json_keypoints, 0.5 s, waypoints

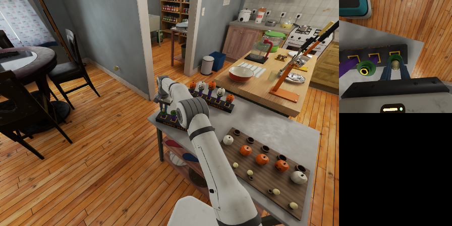R 576 536 109, 0 4 -100, -7 100 4, 22. Base. Camera -4 187 745, 63 33 -71, 46 -89 0
{"arm": {"points": [575.7, 532.0, 229.0, 577.6, 515.6, 108.3, 574.7, 557.3, 109.8]}, "base": [0.0, 0.0, 0.000]}

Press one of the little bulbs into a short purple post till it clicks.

{"arm": {"points": [576.5, 531.8, 226.5, 578.4, 509.4, 105.3, 574.6, 564.8, 107.8]}}
